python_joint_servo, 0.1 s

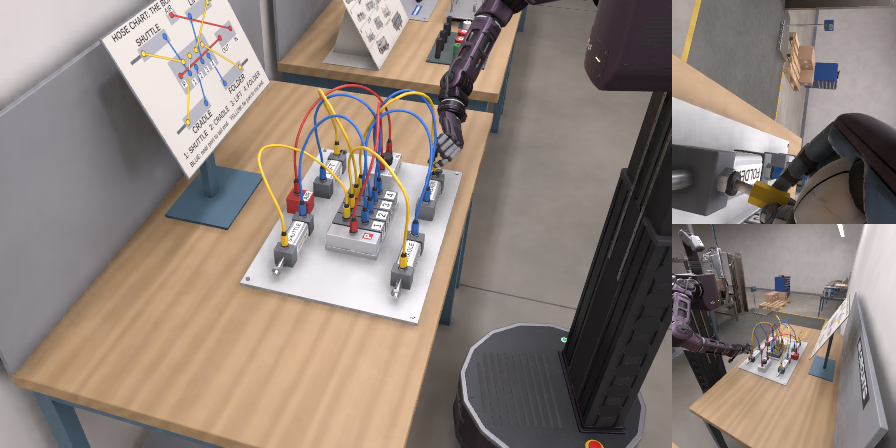R joints 48 57 -100 98 -16 19 1, 390 -104 953, 61 41 -68, -49 87 8, 1, tips 12 30 104, 13 50 105, 5 38 53, -8 36 47, -18 35 43. Torso joints 873. Base. Camera 553 1203 1839, 4 -77 -64, -100 -5 -1
arm.servo_j([0.841, 0.990, -1.745, 1.717, -0.273, 0.330, 0.016])
arm.gripper.move(0.001)
arm.move_thumb(0.012, 0.030, 0.104)
arm.move_index(0.013, 0.050, 0.105)
arm.move_middle(0.005, 0.038, 0.053)
arm.move_ring(-0.008, 0.036, 0.047)
arm.move_little(-0.018, 0.035, 0.043)
torso.move(0.873)
base.move(0.000, 0.000, 0.000)

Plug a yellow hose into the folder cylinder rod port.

arm.servo_j([0.832, 0.995, -1.741, 1.721, -0.273, 0.329, 0.010])
arm.gripper.move(0.000)
arm.move_thumb(0.017, 0.059, 0.089)
arm.move_index(0.019, 0.022, 0.090)
arm.move_ring(-0.008, 0.035, 0.048)
